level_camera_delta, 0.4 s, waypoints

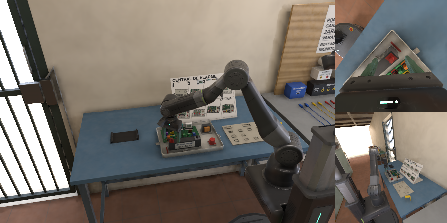R -7 864 1116, 0 100 -1, -86 0 51, 78. Base. Camera 1771, -2 53 85, 100 3 0

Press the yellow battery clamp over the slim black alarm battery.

R534477507500488500500 B500500500
